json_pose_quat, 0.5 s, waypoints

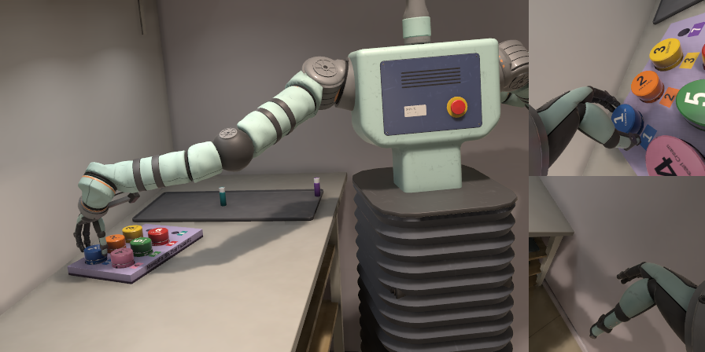R 378 -136 164, 0 0 -100, 100 0 0, 81, tips 13 -10 103, 18 89 104, 3 90 105. L -76 800 51, 0 0 -100, -74 -67 1, 58, tips 19 -5 104, 19 -76 105, 4 -75 105. Base. Camera -1449 457 544, 97 -4 -25, -7 -99 -8
{"right": {"position": [0.378, -0.136, 0.164], "rotation": [0.001, -0.707, -0.707, 0.002], "gripper": 0.081, "thumb": [0.013, -0.010, 0.103], "index": [0.018, 0.089, 0.104], "middle": [0.003, 0.090, 0.105]}, "left": {"position": [-0.076, 0.800, 0.051], "rotation": [0.003, 0.915, -0.404, -0.001], "gripper": 0.058, "thumb": [0.019, -0.005, 0.104], "index": [0.019, -0.076, 0.105], "middle": [0.004, -0.075, 0.105]}, "base": [0.000, 0.000, 0.000]}

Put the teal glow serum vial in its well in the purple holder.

{"right": {"rotation": [0.002, -0.707, -0.707, 0.002]}, "left": {"position": [-0.029, 0.766, 0.082], "rotation": [0.002, 0.877, -0.480, 0.001], "gripper": 0.057, "thumb": [0.013, -0.005, 0.104], "index": [0.020, -0.074, 0.105], "middle": [0.005, -0.074, 0.105]}}
